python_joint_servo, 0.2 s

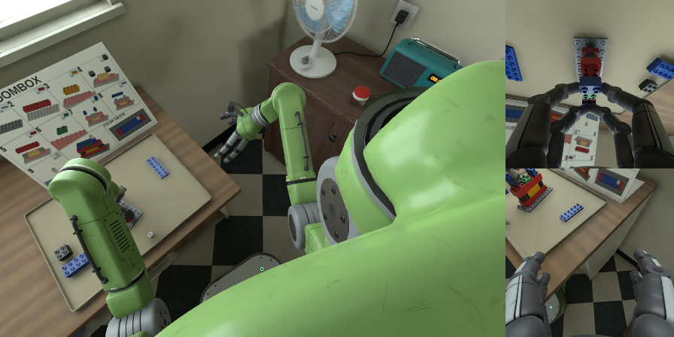R joints 24 -25 56 80 85 -120 64, 500 -193 912, 41 58 -71, 81 -58 0, 126, tips 18 -74 146, 18 74 147, -18 74 147, -18 -74 147. L joints -11 -10 30 107 110 138 70, 490 193 907, 35 23 -91, -50 87 2, 25, tips 18 21 146, 18 -20 146, -18 -4 145, -18 5 146. Torso joints 707. Base. Camera 86 -35 1534, 39 -25 -89, -54 -84 0
right.servo_j([0.418, -0.431, 0.973, 1.398, 1.482, -2.088, 1.114])
right.gripper.move(0.126)
right.move_thumb(0.018, -0.074, 0.146)
right.move_index(0.018, 0.074, 0.147)
right.move_middle(-0.018, 0.074, 0.147)
right.move_ring(-0.018, -0.074, 0.147)
left.servo_j([-0.187, -0.175, 0.519, 1.872, 1.923, 2.403, 1.220])
left.gripper.move(0.025)
left.move_thumb(0.018, 0.021, 0.146)
left.move_index(0.018, -0.020, 0.146)
left.move_middle(-0.018, -0.004, 0.145)
left.move_ring(-0.018, 0.005, 0.146)
torso.move(0.707)
base.move(0.000, 0.000, 0.000)

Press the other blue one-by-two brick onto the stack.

right.move_thumb(0.018, -0.074, 0.147)
left.servo_j([-0.185, -0.177, 0.510, 1.877, 1.934, 2.391, 1.229])
left.gripper.move(0.010)
left.move_thumb(0.018, -0.005, 0.134)
left.move_index(0.018, 0.016, 0.127)
left.move_middle(-0.018, 0.029, 0.122)
left.move_ring(-0.018, -0.028, 0.122)
